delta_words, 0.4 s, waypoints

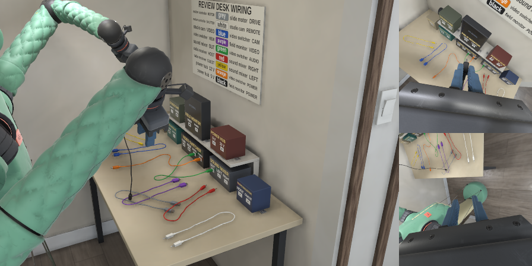R -129 344 811, -15 85 50, 51 50 -70, 30. L -257 350 1562, 39 75 53, 80 0 -60, 12. Base. Camera 890, -1 39 92, 100 1 0

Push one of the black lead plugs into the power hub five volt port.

R up 1 L right 1 down 25 away 93 tipaway 2 cw 6 tipright 1 close 5 B500500500
